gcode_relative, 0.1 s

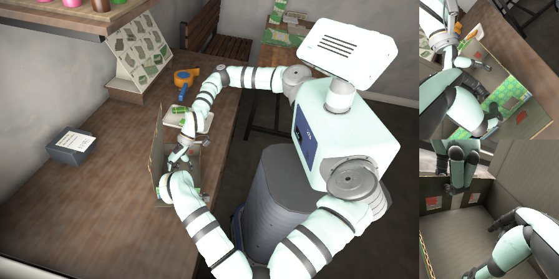R 529 4 21, -18 31 -93, 87 50 0, 51, tips 12 -6 103, 13 77 106, 5 36 62. L 507 94 51, 0 0 -100, 0 100 0, 0, tips 17 -31 91, 16 -41 91, 5 -37 53. Base. Camera 485 507 725, -7 -70 -71, -100 2 8

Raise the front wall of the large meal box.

T1 G91 G1 X-0.6 Y-4.0 Z22.4 A2.4 B1.1 C-0.6 S53.3
T1 M100 (thumb) 0.5 -4.5 -0.5
T1 M100 (index) 0.1 8.6 -1.5
